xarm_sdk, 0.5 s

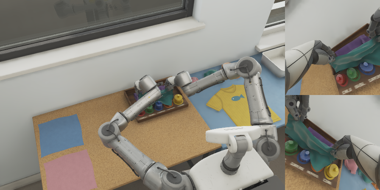R 724 -73 124, -1 0 -100, 100 1 -1, 0, tips 22 70 127, 25 82 135, 6 69 134, -11 74 131. L 746 106 150, 0 0 -100, -100 -1 0, 0, tips 21 -64 130, 27 -76 136, 6 -82 134, -11 -76 132. Base. Camera -299 499 1338, 64 -24 -73, -37 -93 -2
right.set_servo_cartesian([723.6, -73.1, 124.0, -179.6, 0.0, 90.6])
right.set_gripper_position(0)
right.move_thumb(22.4, 70.0, 126.8)
right.move_index(25.3, 82.4, 135.4)
right.move_middle(6.1, 69.4, 133.7)
right.move_ring(-11.1, 73.5, 131.1)
left.set_servo_cartesian([745.6, 105.9, 150.4, 179.9, 0.1, -89.2])
left.set_gripper_position(0)
left.move_thumb(21.1, -63.9, 130.0)
left.move_index(27.2, -76.2, 136.1)
left.move_middle(6.0, -82.1, 134.1)
left.move_ring(-11.1, -76.1, 131.5)
base.move(0.0, 0.0, 0.0)

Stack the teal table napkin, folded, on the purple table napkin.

right.set_servo_cartesian([745.0, -78.0, 108.5, -179.7, 0.0, 90.6])
right.move_thumb(22.3, 83.6, 118.6)
right.move_index(23.7, 62.5, 130.6)
right.move_middle(6.3, 64.9, 132.1)
right.move_ring(-11.1, 73.4, 131.2)
left.set_servo_cartesian([760.6, 101.0, 135.5, 180.1, 0.0, -89.2])
left.move_thumb(22.8, -83.9, 117.9)
left.move_index(22.9, -50.7, 128.1)
left.move_middle(6.0, -82.6, 134.1)
base.move(0.0, -0.1, 0.0)
